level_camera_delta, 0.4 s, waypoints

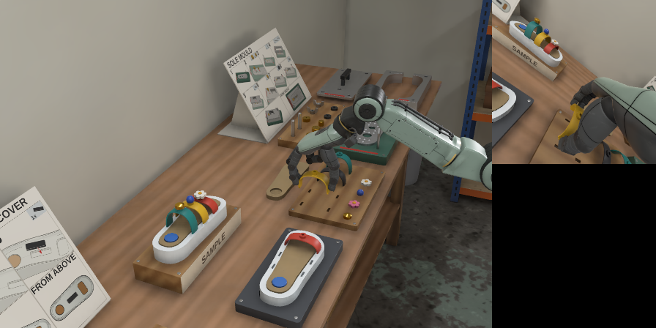R 145 768 1263, -1 100 0, -90 -1 44, 74, tips 20 8 149, 31 101 150, 8 101 150, -14 50 70. Base. Camera 879, -2 49 87, 100 4 0

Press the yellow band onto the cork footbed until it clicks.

R473490403500500499485t501516499i499492499m500493499r500501498 B500500500
